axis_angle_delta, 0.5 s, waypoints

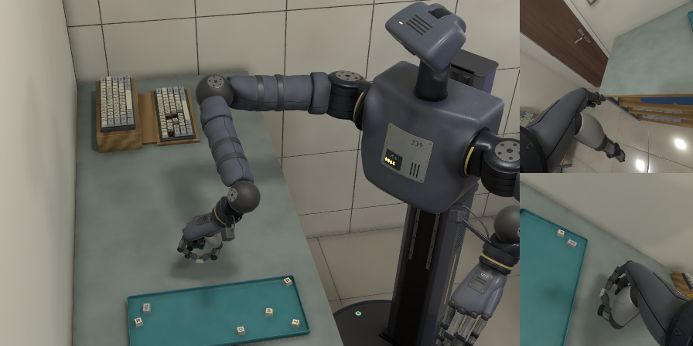R 553 -266 58, 0 -1 -100, 56 -83 1, 4, tips 18 33 107, 18 59 108, 7 45 63, -10 42 56, -22 41 51. L 460 351 223, 0 0 -100, -100 0 0, 96, tips 15 12 123, 21 -106 124, 4 -106 125, -13 -107 122, -28 -104 102. Base. Camera 1397 694 1284, -59 -54 -61, -68 74 1

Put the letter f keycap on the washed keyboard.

right position: -10.6 -17.1 0.0; rotation: 0.00 0.02 -1.00 21.0; gripper: 0.0; thumb: 0.0 0.6 -0.3; index: 0.1 -0.7 -0.3; middle: 0.0 0.0 0.0; ring: 0.0 0.0 0.0; little: 0.0 0.0 0.0
left position: 0.0 0.0 0.0; rotation: 0.88 -0.45 0.11 0.1
base: 0.0 0.0 0.0
